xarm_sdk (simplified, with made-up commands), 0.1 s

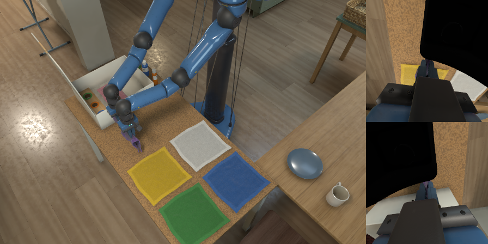R 663 28 143, 0 0 -100, 100 -4 0, 9. L 669 150 143, 0 0 -100, -100 4 0, 8. Base. Camera 979 1005 1408, -36 -47 -81, -77 63 -2
right.set_servo_cartesian([663.4, 27.9, 143.4, -179.9, -0.1, 88.0])
right.set_gripper_position(81)
left.set_servo_cartesian([668.9, 150.0, 143.0, 180.0, 0.2, -92.5])
left.set_gripper_position(74)
base.move(0.0, 0.0, 0.0)

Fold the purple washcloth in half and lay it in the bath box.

right.set_servo_cartesian([663.1, 26.9, 147.4, -180.3, -0.1, 88.0])
right.set_gripper_position(54)
left.set_servo_cartesian([667.6, 151.0, 147.6, 180.4, 0.2, -92.5])
left.set_gripper_position(47)
base.move(0.0, -0.1, 0.0)
